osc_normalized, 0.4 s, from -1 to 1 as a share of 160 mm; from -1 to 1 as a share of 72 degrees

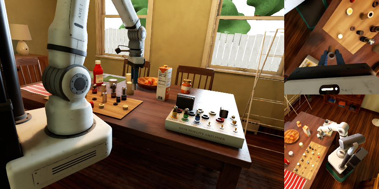R 416 96 191, -1 1 -100, 36 93 0, 26. Base. Camera -117 -536 400, 65 69 -32, 74 -67 6

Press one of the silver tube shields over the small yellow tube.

[0.199, -0.576, -0.009, 0.000, 0.000, 0.000, 1.00, 0.000, 0.000, 0.000]
